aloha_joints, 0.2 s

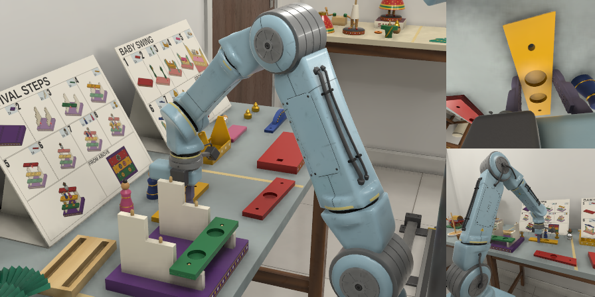R joints 9 20 -13 115 -8 54 -129, 465 -145 14, 0 0 -100, 100 -1 0, 46. Torso joints 323. Camera -41 933 617, 34 -86 -37, -93 -37 0
[0.166, 0.347, -0.222, 2.004, -0.145, 0.936, -2.253, 0.63, 0.323]

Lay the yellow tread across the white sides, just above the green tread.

[0.166, 0.346, -0.222, 2.004, -0.145, 0.936, -2.253, 0.50, 0.323]
